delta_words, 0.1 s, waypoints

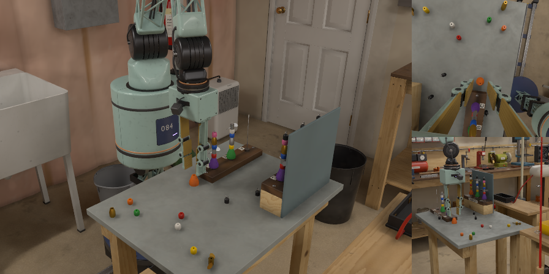R -32 611 1094, 0 100 1, -73 0 68, 44. Camera 682, 0 43 90, 100 -1 0

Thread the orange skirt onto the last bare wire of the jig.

R down 5 tipnear 1
